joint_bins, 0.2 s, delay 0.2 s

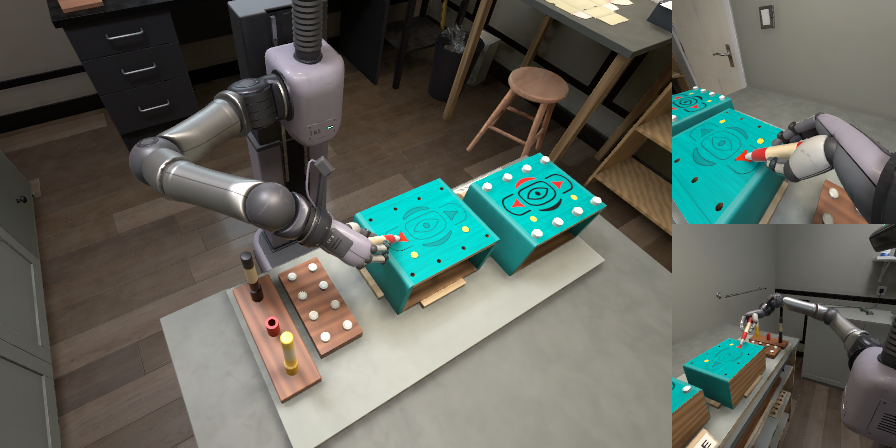R joints 106 63 91 94 -56 -52 33, 542 -119 190, -13 74 -66, 98 17 0, 12, tips 13 26 104, 20 50 105, 6 50 105, -8 36 47. Torso joints 708. Base. Camera 800 -374 708, -50 33 -80, 49 87 4

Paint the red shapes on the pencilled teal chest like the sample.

130 121 129 134 119 133 143 0 128 128 128 128 128 128 128 128 128 128 128 128 128 128 128 128
